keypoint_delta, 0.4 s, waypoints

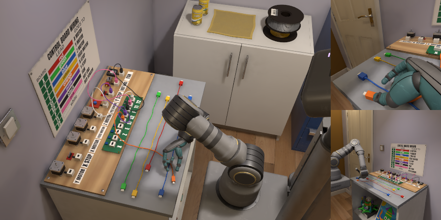R 25 1063 680, 2 64 -77, -100 0 -3, 12, tips 12 22 105, 13 57 105, 5 37 62. Base. Camera 1960, 0 74 68, 100 0 0

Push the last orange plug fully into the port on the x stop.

R502510486503502502503502501t500500500i500500500m500501500 B500500500
